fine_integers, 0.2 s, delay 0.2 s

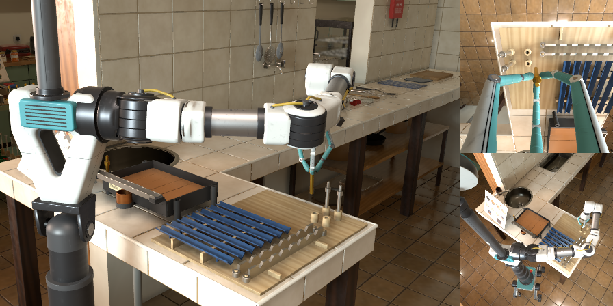R 439 -606 199, 1 -1 -100, -50 86 -1, 14, tips 0 -12 197, 12 7 198, -12 7 198. Base. Camera -1115 -669 743, 93 20 -31, 21 -98 2
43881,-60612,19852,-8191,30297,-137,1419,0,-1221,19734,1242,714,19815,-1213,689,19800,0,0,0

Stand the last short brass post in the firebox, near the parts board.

41602,-49801,20319,-8205,30344,-19,53,0,146,19271,-813,-474,18937,848,-356,18912,-12,9,-1
